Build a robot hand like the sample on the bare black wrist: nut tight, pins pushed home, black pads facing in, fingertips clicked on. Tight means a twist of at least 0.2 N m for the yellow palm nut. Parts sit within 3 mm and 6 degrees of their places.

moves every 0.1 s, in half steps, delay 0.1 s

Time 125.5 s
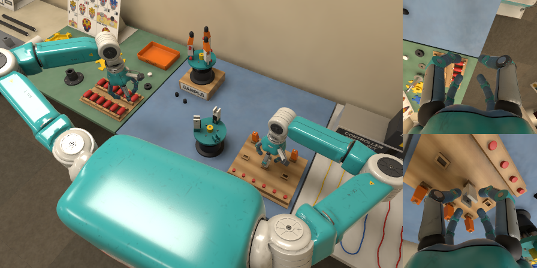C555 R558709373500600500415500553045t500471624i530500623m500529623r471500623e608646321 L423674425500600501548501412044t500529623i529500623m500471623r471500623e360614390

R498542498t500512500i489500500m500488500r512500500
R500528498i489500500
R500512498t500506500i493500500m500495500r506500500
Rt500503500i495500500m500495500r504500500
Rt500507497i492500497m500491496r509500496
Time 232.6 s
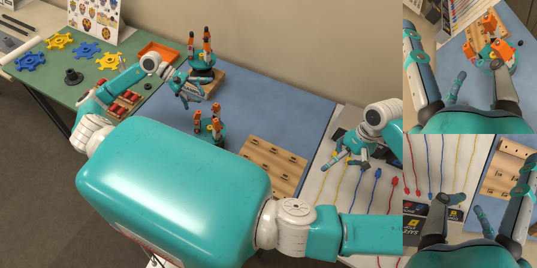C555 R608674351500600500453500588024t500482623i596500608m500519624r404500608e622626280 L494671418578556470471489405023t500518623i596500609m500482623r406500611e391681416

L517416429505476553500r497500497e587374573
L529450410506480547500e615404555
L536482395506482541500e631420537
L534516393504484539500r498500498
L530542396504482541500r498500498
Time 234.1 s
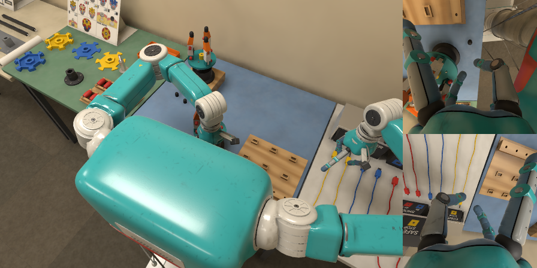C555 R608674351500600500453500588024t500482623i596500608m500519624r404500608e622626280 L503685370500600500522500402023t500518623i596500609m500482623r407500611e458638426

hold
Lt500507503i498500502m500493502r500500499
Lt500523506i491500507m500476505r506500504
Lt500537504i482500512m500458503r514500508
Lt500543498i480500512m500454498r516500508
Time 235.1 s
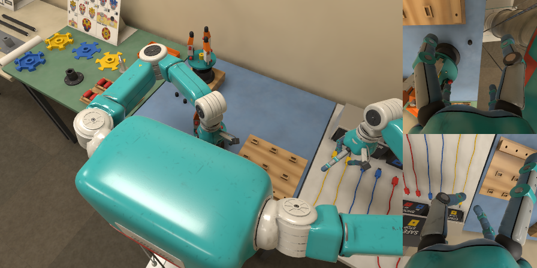C555 R608674351500600500453500588024t500482623i596500608m500519624r404500608e622626280 L503685370500600500522500402126t500573623i573500623m500428624r427500623e458638426

L500500498t500487500i488500500m500511500r512500500
L500502498t500487500i488500500m500512500
L498504498t500489500i488500500m500511500r510500500
L498506500t500493500i488500500m500511500r510500500
L498506500t500494500i488500500m500511500r511500500
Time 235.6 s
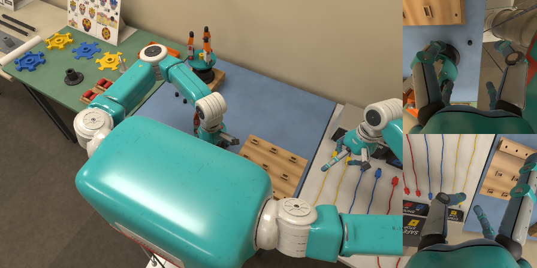C555 R608674351500600500453500588024t500482623i596500608m500519624r404500608e622626280 L503686370500600500522500402105t500559623i558500623m500441624r440500624e458639426

L498504498t500495500i488500500m500511500r510500500
L500504498t500495500i488500500m500511500r510500500
L500506498t500493500i488500500m500511500r511500500
L500506498t500492500i488500500m500511500r511500500
L498504498t500491500i488500500m500512500r512500500
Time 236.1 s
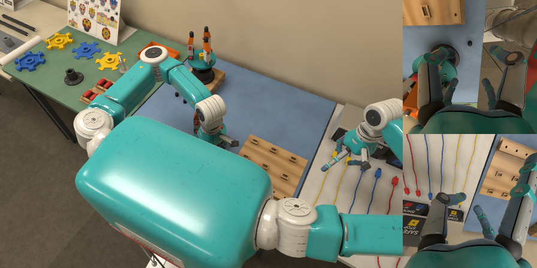C555 R608674351500600500453500588024t500482623i596500608m500519624r404500608e622626280 L503689370500600500522500402079t500550623i541500623m500457624r456500624e458641426

L498504500t500491500i488500500m500512500r512500500
L498506500t500489500i493500500m500512500r513500500
L498506498t500488500i495500500m500506500r507500500
L500504498t500488500i496500500m500505500r506500500
L500504498t500497499i495500499m500505498r506500498
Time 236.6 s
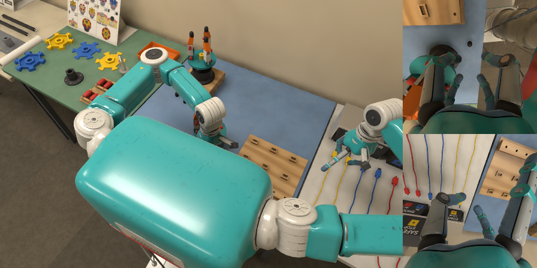C555 R608674351500600500453500588024t500482623i596500608m500519624r404500608e622626280 L502691370500600500522500402049t500534624i528500623m500472624r471500624e458642426

L500506498t500491497i484500495m500516494r517500494
Lt500498499i498500499m500503499r503500499
L498500500t500490497i489500496m500511496r511500496
L498510500t500501502i507500503m500493503r493500503
L498526498t500499500i500500501m500500501r499500500
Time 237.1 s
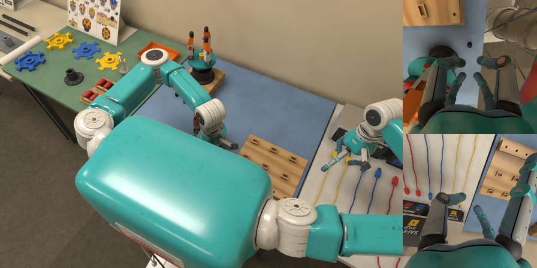C555 R608674351500600500453500588024t500482623i596500608m500519624r404500608e622626280 L503693370500600500522500402028t500524621i518500620m500482620r482500620e458643426

L500544498t500502502i508500503m500492503r492500503
L500554498i505500501
L500560498
L500560500
L500560500r499500500
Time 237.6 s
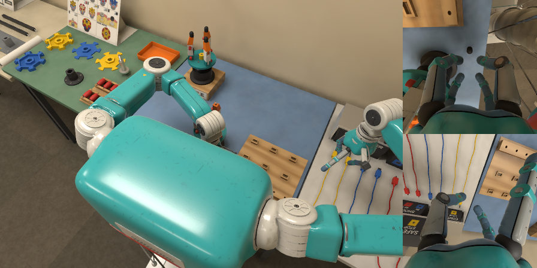C555 R608674351500600500453500588024t500482623i596500608m500519624r404500608e622626280 L503707370500600500522500402037t500526623i525500623m500475623r475500623e457651425

L498560498
L498560498
L500558500t500497500i496500500m500503500r504500500
L500546498t500488500i488500500m500512500r512500500
L500532498t500488500i488500500m500512500r512500500
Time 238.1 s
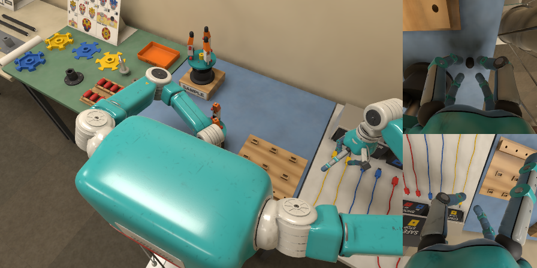C555 R608674351500600500453500588024t500482623i596500608m500519624r404500608e622626280 L503724370500600500522500402035t500524623i524500623m500476623r476500623e455661424

L500516498t500496499i494500498m500505498r505500498
L500502500t500490495i484500492m500516492r516500492
Lt500497499i496500499m500504499r504500499
Lt500490496i487500494m500513494r514500494
Lt500483490i476500485m500524485r524500485
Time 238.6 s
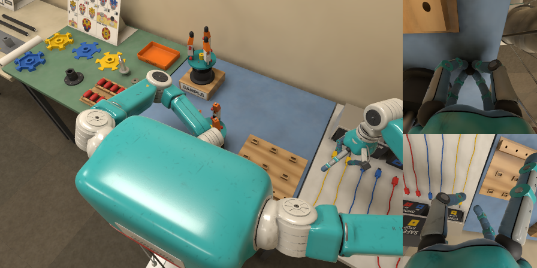C555 R608674351500600500453500588024t500482623i596500608m500519624r404500608e622626280 L503728370500600500522500402015t500514622i514500622m500486622r486500622e455664423

Lt500479486i470500478m500530478r530500478
Lt500480487i472500480m500528480r528500479
Lt500481488m500527481r528500480
L498494500i473500481
L498482500r527500481
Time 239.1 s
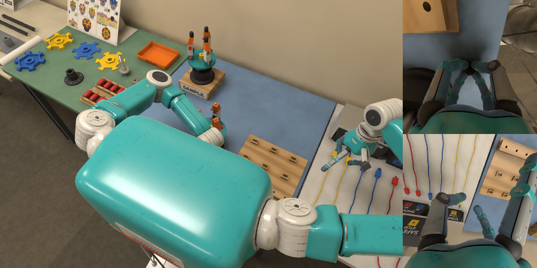C555 R608674351500600500453500588024t500482623i596500608m500519624r404500608e622626280 L503728370500600500522500402012t500513622i512500622m500488622r487500622e455664423

L500464498
L500442498
L498422498
L498412500
L498408500
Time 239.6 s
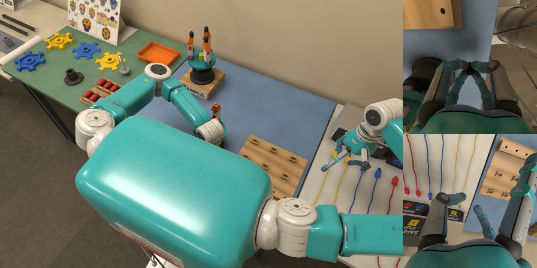C555 R608674351500600500453500588024t500482623i596500608m500519624r404500608e622626280 L503714370500600500522500402012t500513622i512500622m500488622r487500622e456657424

L500406498t500482489i474500482m500526482
L500406498
L500406500
L500408502
L502410518
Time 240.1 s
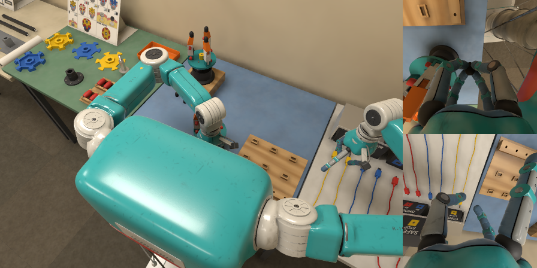C555 R608674351500600500453500588024t500482623i596500608m500519624r404500608e622626280 L503691370500600500522500402012t500513622i513500622m500488622r488500622e458642426

L509412537
L514418560500498500500e465438511
L517426578e457438510
L517440578500498500500e461458508
L514458568
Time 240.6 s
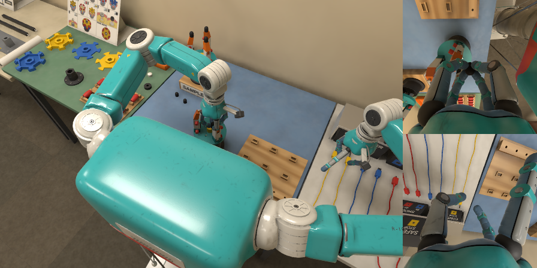C555 R608674351500600500453500588024t500482623i596500608m500519624r404500608e622626280 L506667385500600500523500403012t500513622i513500622m500488622r488500622e451626428

L510488541
L504512516
L500514502
L498504498
hold
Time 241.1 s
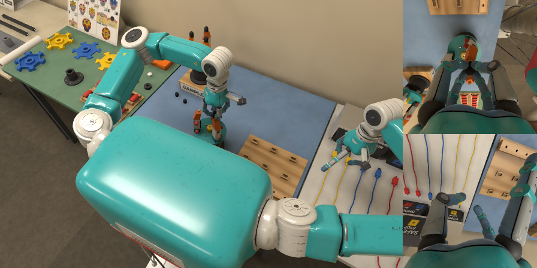C555 R608674351500600500453500588024t500482623i596500608m500519624r404500608e622626280 L508667393500600500523500403012t500513622i513500622m500488622r488500622e447625429

hold
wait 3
L500500498
L502502496
L500508496
L500512498
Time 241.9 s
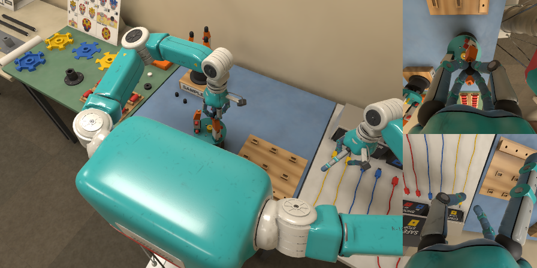C555 R608674351500600500453500588024t500482623i596500608m500519624r404500608e622626280 L508667392500600500523500403012t500513622i513500622m500488622r488500622e447626429

L498514500
L498512500
L500512498
L500514498
L498516498
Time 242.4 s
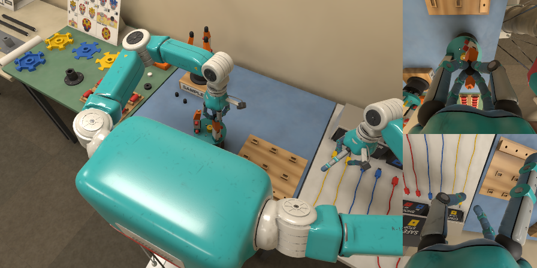C555 R608674351500600500453500588024t500482623i596500608m500519624r404500608e622626280 L508671392500600500523500403012t500513622i513500622m500488622r488500622e447628430

L498514500
hold
hold
Li473499481m500527481r527499481
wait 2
L498512498
L498514498t500486493i479499487m500521487r521499487
Lt500495498i492500497m500508497r508500497
L498510500t500501500i501500500m500499500r499500500
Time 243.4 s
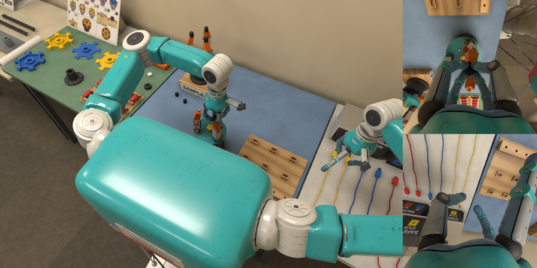C555 R608674351500600500453500588024t500482623i596500608m500519624r404500608e622626280 L508672392501600500523500403012t500513622i513500622m500487622r487500622e447629430

L498504500t500502500i502500500m500498500r498500500
L498492500t500503500i503500500m500497500r497500500
L498472498t500504500i504500500m500497500r496500500
L498454500t500508500i508500500m500492500r492500500
L495438510i507500501m500493501r493500501e488452495
L487428527t500504501e470436495
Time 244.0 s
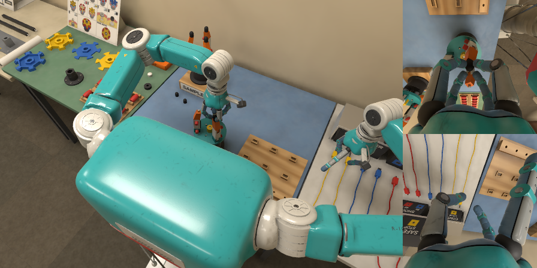C555 R608674351500600500453500588024t500482623i596500608m500519624r404500608e622626280 L508667392500600500523500403023t500519622i518500622m500483622r482500622e447626429

L473444556t500502501i503500501m500497501r497500501
L460472583t500502500i502500500m500498500r498500500
L452500600t500501500i502500500m500498500r498500500e418496512
L450514606t500501500e417496508
L450520606
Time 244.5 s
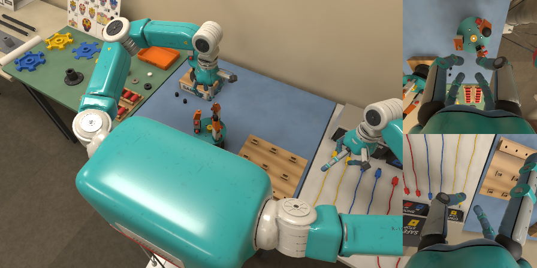C555 R608674351500600500453500588024t500482623i596500608m500519624r404500608e622626280 L500658410500600500523500403034t500524623i524500623m500477623r476500623e432618431

L450524606500502500500t500501500i501500500m500499500r499500500
L450524608
L450522608
L450522606
L452526604t500501500i501500500m500499500r499500500
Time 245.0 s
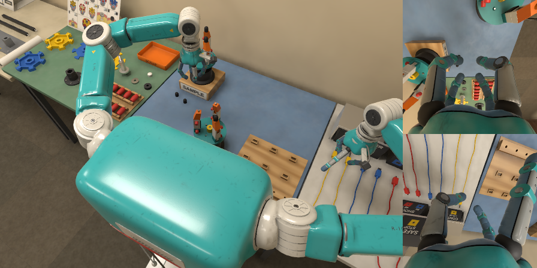C555 R608674351500600500453500588024t500482623i596500608m500519624r404500608e622626280 L486664440500600499522499403036t500525623i525500623m500475623r475500623e415623433

L457540592
L465556577
L477572552
L487584527
L495588510502500498500
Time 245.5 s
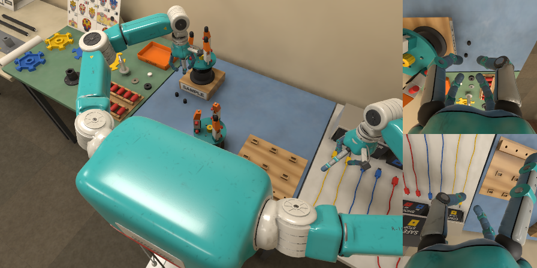C555 R608674351500600500453500588024t500482623i596500608m500519624r404500608e622626280 L475679463500600499522499403038t500526623i526500623m500474623r474500623e410631433

L498590502
L498592498
L500590498
L500586498
L500580498
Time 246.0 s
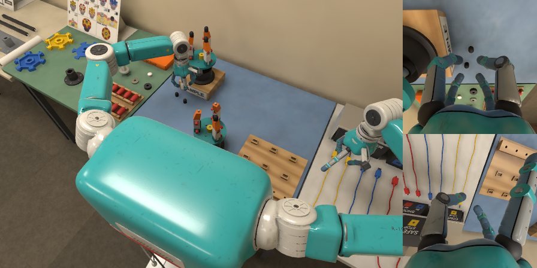C555 R608674351500600500453500588024t500482623i596500608m500519624r404500608e622626280 L475704464500600500522500403038t500526623i526500623m500474623r474500623e410643433

L500560498
L500538500
L500516500
hold
L498496498
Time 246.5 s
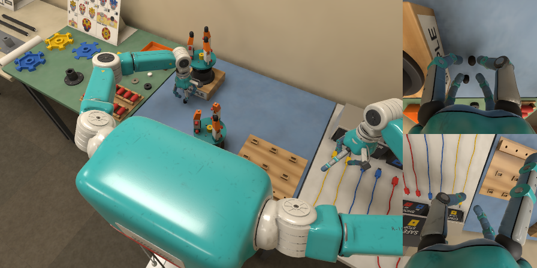C555 R608674351500600500453500588024t500482623i596500608m500519624r404500608e622626280 L475719464500600500522500402038t500526623i526500623m500474623r474500623e412651433

hold
hold
hold
L494502497
L488510495e494498499
L490524495
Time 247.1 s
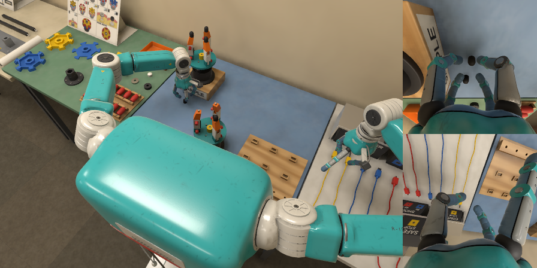C555 R608674351500600500453500588024t500482623i596500608m500519624r404500608e622626280 L475720464500600500522500403038t500526623i526500623m500474623r474500623e411651433

L496530498t500496500i496500500m500504500r504500500
L500528498t500488500i488500500m500512500r512500500
L500516500
L498508498t500496499i496500499m500504499r504500499
Lt500491495i485500493m500514493r515500493
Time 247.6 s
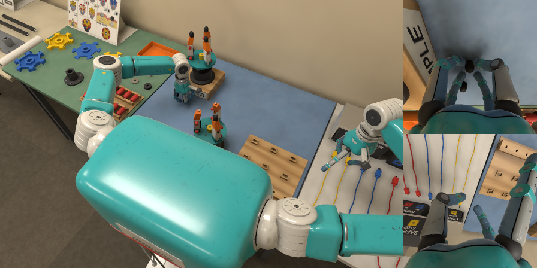C555 R608674351500600500453500588024t500482623i596500608m500519624r404500608e622626280 L473727464500600500522500403021t500517623i518500623m500482623r482500623e411654432

L500496498t500498499i496500498m500504498r504500498
Lt500490496i485500493m500515493r515500493
Lt500483491i476500485m500524485r524500485
Lt500479487i471500480m500529480r529500480
Li472500480m500528480r528500480
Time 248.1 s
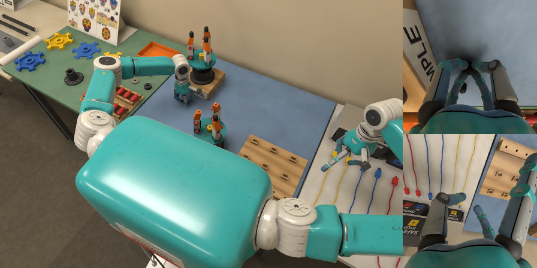C555 R608674351500600500453500588024t500482623i596500608m500519624r404500608e622626280 L473728464500600500522500403012t500513622i513500621m500487621r487500621e411654432

hold
L500494498
L500480498
L498460500
L498436498
L500418496
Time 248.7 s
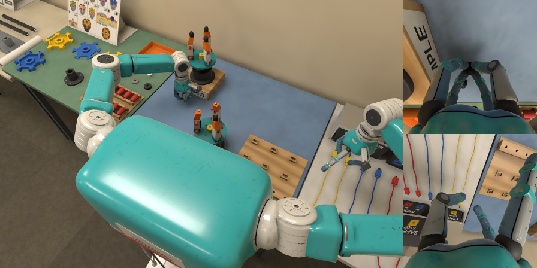C555 R608674351500600500453500588024t500482623i596500608m500519624r404500608e622626280 L473722464500600500522500403012t500513622i513500621m500488621r488500621e411652432

L507410487
L514408475
L526410456
L538416439498500502500
L547422426
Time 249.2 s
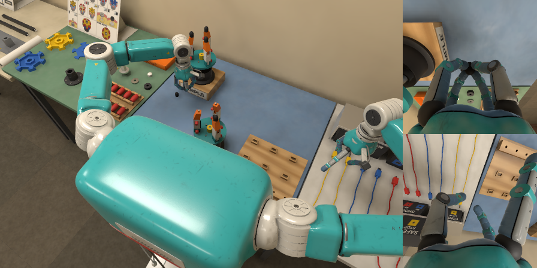C555 R608674351500600500453500588024t500482623i596500608m500519624r404500608e622626280 L478699457500600500522500403012t500513622i513500621m500488621r488500621e409641433

L552428419
L552432417
L552432417
L552432417500500500500
L552432417
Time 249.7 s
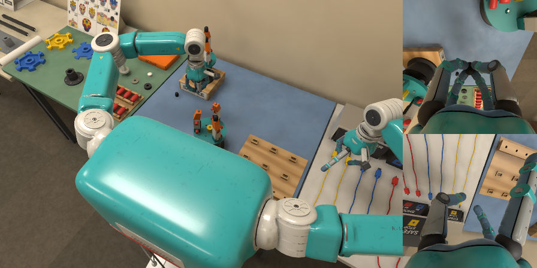C555 R608674351500600500453500588024t500482623i596500608m500519624r404500608e622626280 L492680435500600500522500403012t500513622i513500621m500488621r488500621e419632434

L552432417
L552434419
L547446426
L538466437e552468485
L524494462e531486491
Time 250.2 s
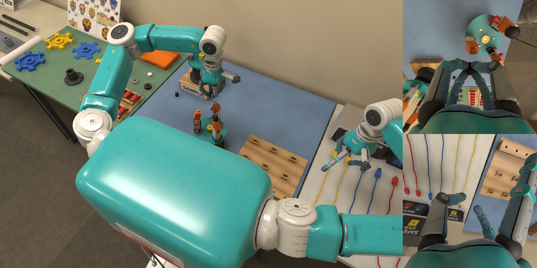C555 R608674351500600500453500588024t500482623i596500608m500519624r404500608e622626280 L506665414500600500522500403012t500513622i513500621m500488621r488500621e436623432

L509514485e512508499
L500514496
hold
hold
hold
hold
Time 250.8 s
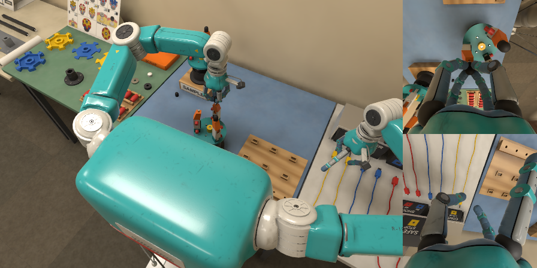C555 R608674351500600500453500588024t500482623i596500608m500519624r404500608e622626280 L508667410500600500522500403012t500513622i513500621m500488621r488500621e440622431

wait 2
L498498500t500480486m500527481
L500502502
L500508500
L500512498
L498512498
L498510498
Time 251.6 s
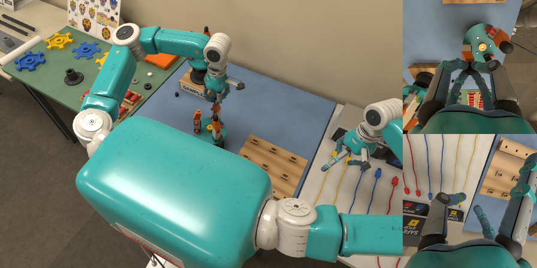C555 R608674351500600500453500588024t500482623i596500608m500519624r404500608e622626280 L509669410500600500522500403011t500512621i513500621m500488621r488500621e440624431

L498512498
L500514498
L500516500500500502500
L498516500
L498510500
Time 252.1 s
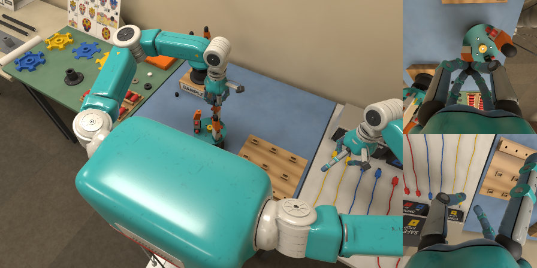C555 R608674351500600500453500588024t500482623i596500608m500519624r404500608e622626280 L509672410500600500522500403011t500512621i513500621m500488621r488500621e440625431

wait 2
L498512500
L498514500t500485491i478500487m500521487r521500487
Lt500495497i492500496m500508496r508500496
L498510502t500501500i501500500m500499500r499500500
L498502502t500502500i502500500m500498500r498500500
L498492500t500503500i503500500m500497500r497500500
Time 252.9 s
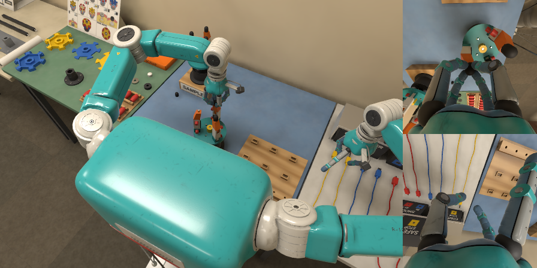C555 R608674351500600500453500588024t500482623i596500608m500519624r404500608e622626280 L508672410500600500522500403013t500513621i514500621m500487621r487500621e440625431

L500474498t500504500i504500500m500496500r496500500
L498454500t500507501i507500501m500493501r492500501
L491436509502502500500m500493501
L484426525t500505501i505500501m500494501r494500501
L465444551500506500500t500503501i503500501r497500501
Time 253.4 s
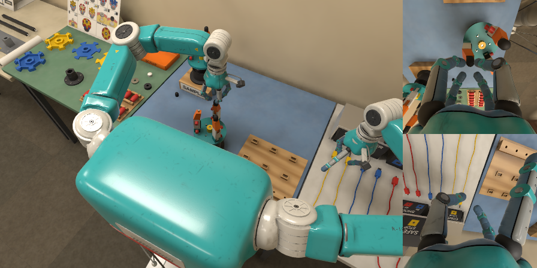C555 R608674351500600500453500588024t500482623i596500608m500519624r404500608e622626280 L508664411500600500522500402028t500521622i520500622m500480622r479500622e439621431

L447472575500510500500i503500501m500498501r498500501
L435498592500512500500
L433516596500512500500t500501500m500499500r499500500
L433522596500510500500t500501500m500499500r499500500
L435522596500510500500t500501500i501500500
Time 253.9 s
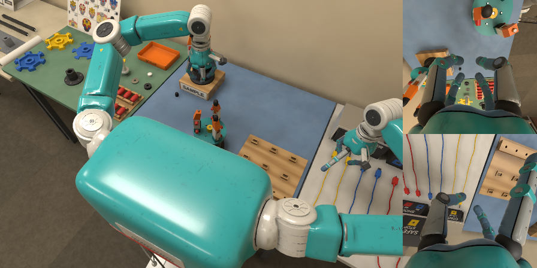C555 R608674351500600500453500588024t500482623i596500608m500519624r404500608e622626280 L494659432500600500513500401034t500524623i524500623m500476623r476500623e424621432

L435522596500512500500t500501500r499500500
L434522598502512500500
L432524598502512500500
L435526594500512500500t500501500i501500500m500499500r499500500
L442540585500510500500
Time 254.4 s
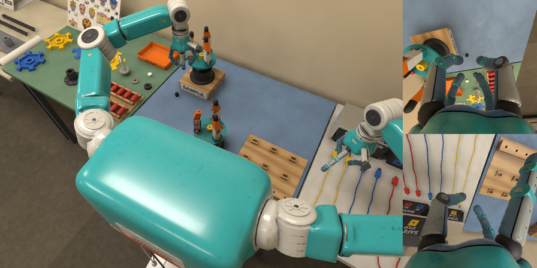C555 R608674351500600500453500588024t500482623i596500608m500519624r404500608e622626280 L476666459500600500503500400036t500525623i525500623m500475623r475500623e410627432

L451556572502508500500
L467574547502506500500
L482584524
L493588509
L498590500e496536500
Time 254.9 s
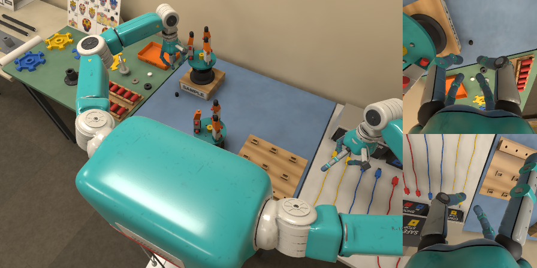C555 R608674351500600500453500588024t500482623i596500608m500519624r404500608e622626280 L464684476500600500496500400038t500526623i526500623m500475623r474500623e407635433

L500592498
L500590498500500498500
L500588498
L500580498
L500560498
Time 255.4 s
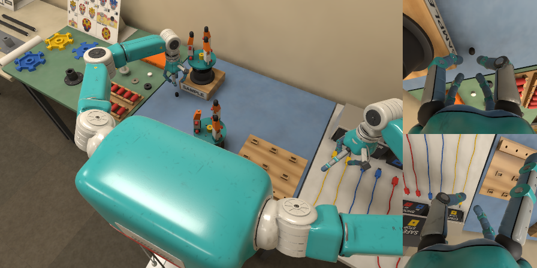C555 R608674351500600500453500588024t500482623i596500608m500519624r404500608e622626280 L464709476500600500496500400038t500526623i526500623m500475623r474500623e407646433

L500536498
L500516500
hold
hold
hold
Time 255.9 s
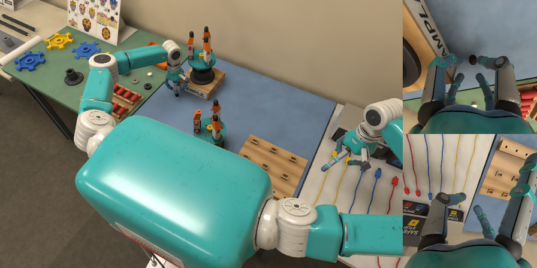C555 R608674351500600500453500588024t500482623i596500608m500519624r404500608e622626280 L464719476500600500496500400038t500526623i526500623m500475623r474500623e409651432

hold
L492502495
L489510491
L491522493
L496530498t500496500i495500500m500504500r504500500
L500530498t500488500i488500500m500511500r512500500
L500520498t500488500i488500500m500511500r512500500
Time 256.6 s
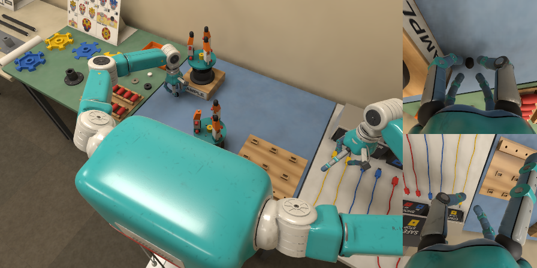C555 R608674351500600500453500588024t500482623i596500608m500519624r404500608e622626280 L463724475500600500496500400037t500525623i525500623m500475623r475500623e408654432

Lt500497499i495500498m500504499r504500498
Lt500490495i484500492m500515493r515500492
L498496500t500498499i497500499m500502499r503500499
Lt500490496i486500494m500513494r514500494
Lt500484491i476500485m500523486r524500486
